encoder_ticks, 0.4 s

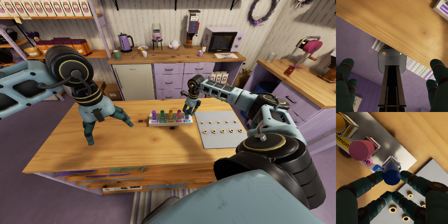R joints 40 70 -46 90 -106 86 -87, 454 -431 102, 0 -1 -100, 20 -98 1, 21, tips 18 -18 130, 19 19 131, -19 6 130, -19 -6 130. L joints 104 18 -86 96 -76 97 -10, 409 8 313, 0 0 -100, 0 -100 0, 112, tips 19 66 131, 19 -66 131, -19 -66 131, -19 66 131. Torso joints 834. Head -33 47. Camera 112 -37 637, 57 -37 -73, -54 -84 0
2500,2842,1524,3076,847,3025,1060,21,18,-18,130,19,19,131,-19,6,130,-19,-6,130,3229,2251,1069,3142,1183,3150,1929,112,19,66,131,19,-66,131,-19,-66,131,-19,66,131,834,1673,2583

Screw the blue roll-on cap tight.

2490,2837,1535,3088,841,3028,1312,6,18,-7,127,19,1,124,-19,-8,123,-19,8,123,3229,2251,1069,3142,1183,3150,1929,112,19,66,131,19,-66,131,-19,-66,131,-19,66,131,834,1674,2583
